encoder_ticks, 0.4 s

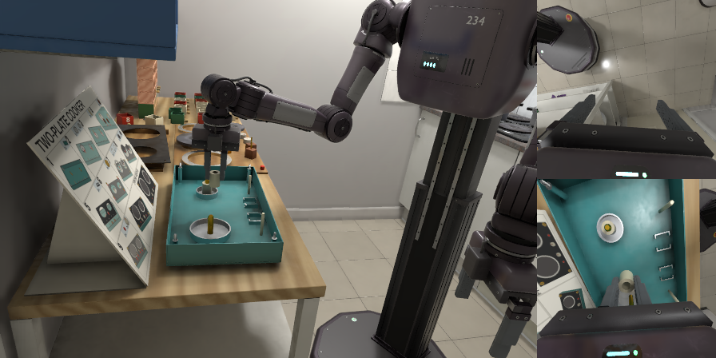R joints 21 4 12 87 -1 -108 -61, 537 -329 118, 0 0 -100, -75 66 0, 24. L joints 10 1 10 100 -1 -110 -55, 484 296 105, 0 0 -100, 71 71 0, 110. Torso joints 865. Base. Camera 1051 385 496, -64 -65 -40, -74 67 10
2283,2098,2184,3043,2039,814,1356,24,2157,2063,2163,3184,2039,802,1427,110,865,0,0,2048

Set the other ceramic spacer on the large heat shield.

2393,2064,2088,2877,2026,877,1387,13,2156,2063,2163,3187,2039,801,1427,110,865,0,0,2048
